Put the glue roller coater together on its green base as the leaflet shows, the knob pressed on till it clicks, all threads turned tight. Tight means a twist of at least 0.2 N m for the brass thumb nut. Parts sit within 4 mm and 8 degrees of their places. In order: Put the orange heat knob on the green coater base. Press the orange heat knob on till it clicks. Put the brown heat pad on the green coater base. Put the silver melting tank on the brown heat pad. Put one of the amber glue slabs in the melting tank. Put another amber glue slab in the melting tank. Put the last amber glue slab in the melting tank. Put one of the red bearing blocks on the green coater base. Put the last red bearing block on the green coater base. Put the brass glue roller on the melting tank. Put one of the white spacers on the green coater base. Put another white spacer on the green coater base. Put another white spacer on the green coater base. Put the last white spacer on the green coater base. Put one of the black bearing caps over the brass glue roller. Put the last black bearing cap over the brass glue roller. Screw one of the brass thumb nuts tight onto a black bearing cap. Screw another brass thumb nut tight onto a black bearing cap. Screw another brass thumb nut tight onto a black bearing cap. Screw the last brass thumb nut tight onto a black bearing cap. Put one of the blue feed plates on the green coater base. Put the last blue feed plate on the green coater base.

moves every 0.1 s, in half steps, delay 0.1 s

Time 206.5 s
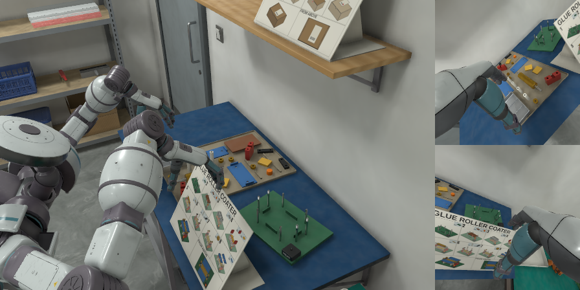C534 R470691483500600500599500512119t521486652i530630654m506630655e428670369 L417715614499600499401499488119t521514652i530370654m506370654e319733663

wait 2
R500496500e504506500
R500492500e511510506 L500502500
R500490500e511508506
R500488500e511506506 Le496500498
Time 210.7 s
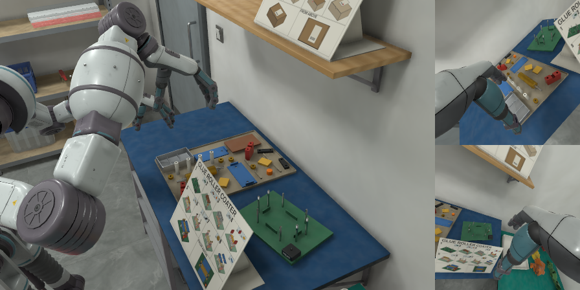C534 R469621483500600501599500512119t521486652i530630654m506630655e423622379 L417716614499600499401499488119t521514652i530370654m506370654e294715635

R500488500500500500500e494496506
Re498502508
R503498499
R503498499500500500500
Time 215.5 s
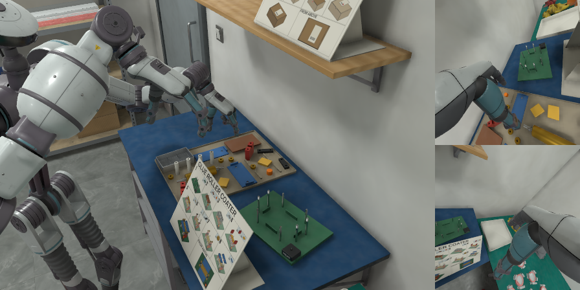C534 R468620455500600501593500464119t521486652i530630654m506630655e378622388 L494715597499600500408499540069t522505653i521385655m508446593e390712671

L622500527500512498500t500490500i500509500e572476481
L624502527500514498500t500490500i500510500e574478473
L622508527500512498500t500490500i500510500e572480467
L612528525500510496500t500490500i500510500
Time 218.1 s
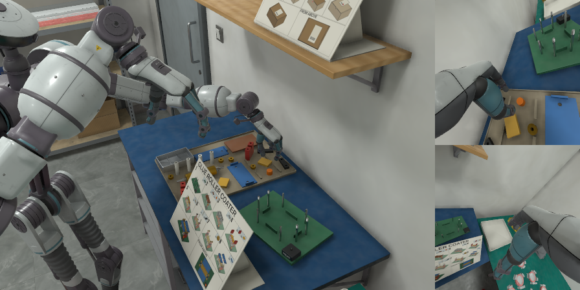C534 R468620455500600501593500464119t521486652i530630654m506630655e378622388 L540757607500600501415499552025t521474653i522411655m508446593e414704663

L498502500498502500500e512444530
L498500500e512446528
Le514448524
Le514450520
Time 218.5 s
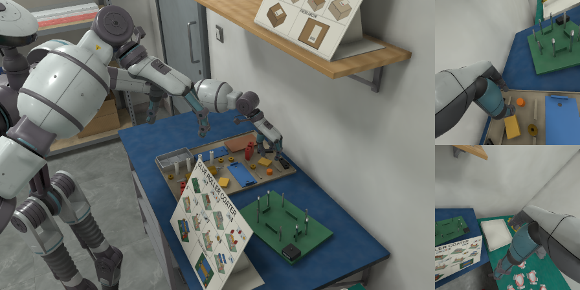C534 R468620455500600501593500464119t521486652i530630654m506630655e377622388 L540756607500600501415500553025t521474653i522411655m508446593e417692670

Le514452516
L500500498e514454514
Le514458510
Le514460508
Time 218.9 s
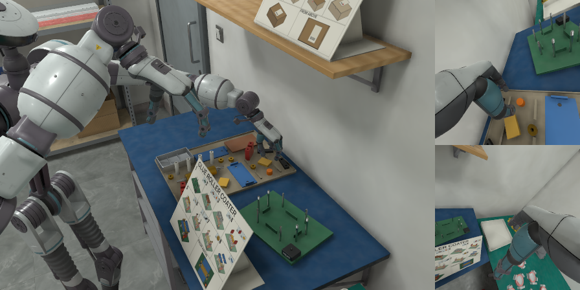C534 R468620455500600501593500464119t521486652i530630654m506630655e377622388 L540756607500600500415500553025t521474653i522411655m508446593e420682674

Le514460508
Le512464506
L498502500e512466504
Le514464502
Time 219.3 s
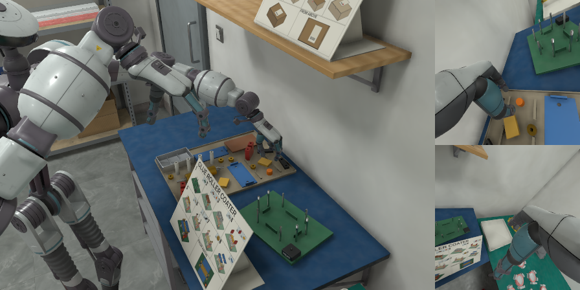C534 R468620455500600501593500464119t521486652i530630654m506630655e378622388 L540757607500600500415500552025t521474653i522411655m508446593e423673675

Le514470500
Le512472500
Le512472500
Le512472500
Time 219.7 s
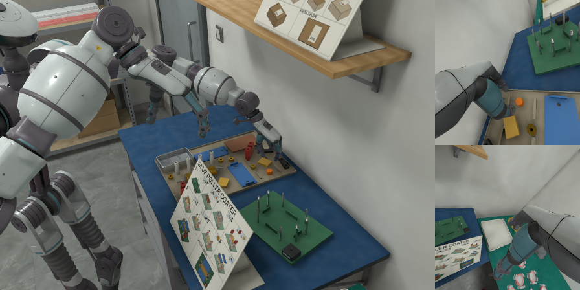C534 R468620455500600501593500464119t521486652i530630654m506630655e378622388 L540757607500600500415500552025t521474653i522411655m508446593e425666676

L498502498500500502500e512474498
Le512476496
Le508474498
Le510474498
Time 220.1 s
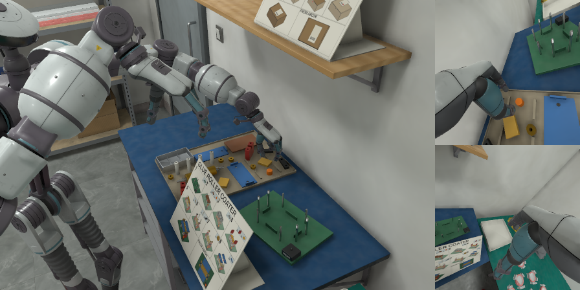C534 R468620455500600501593500464119t521486652i530630654m506630655e378622388 L540756607500600500415500552025t521474653i522411655m508446593e427661675

Le510476496
Le510476496
L502498500e510474496
Le510478496
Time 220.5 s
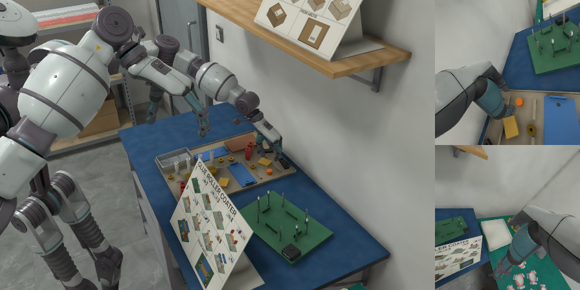C534 R468619455500600501593500464119t521486652i530630654m506630655e377622388 L540756607500600500415500552025t521474653i522411655m508446593e429655675

hold
hold
hold
hold
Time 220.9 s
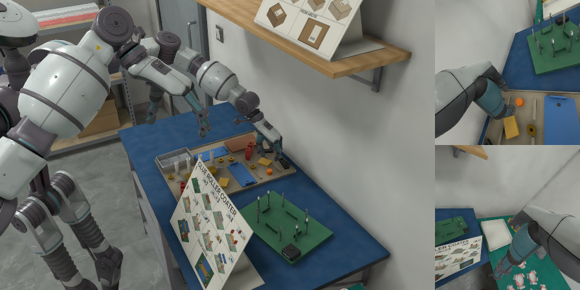C534 R468620455500600501593500464119t521486652i530630654m506630655e378622388 L540756607500600500415500552025t521474653i522411655m508446593e431652674

hold
L498520496498490500500
L498542492498480500500
L496558490500478500500
L496562490500480500500
